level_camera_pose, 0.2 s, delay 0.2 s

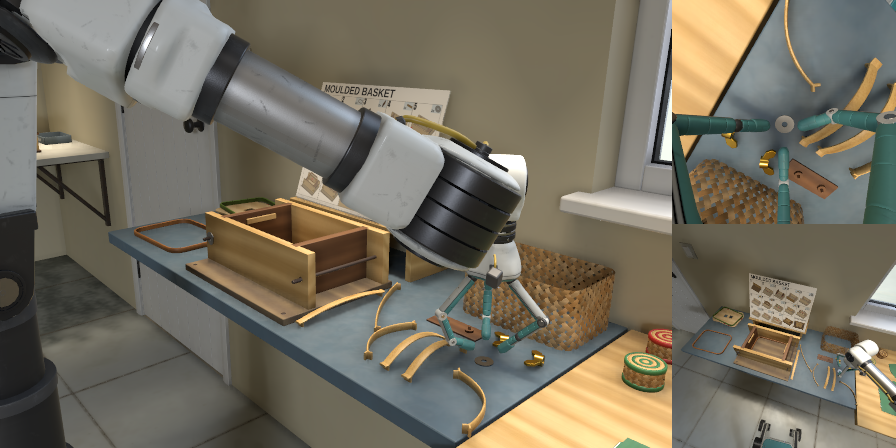R 240 476 846, 0 100 0, -73 0 68, 40, tips 0 -27 167, 23 13 168, -23 13 168. Base. Camera 483, 0 28 96, 100 0 0
R560619462500600500427500568040t500500500i500500500m500500500 B500500500

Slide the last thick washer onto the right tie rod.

R560626461
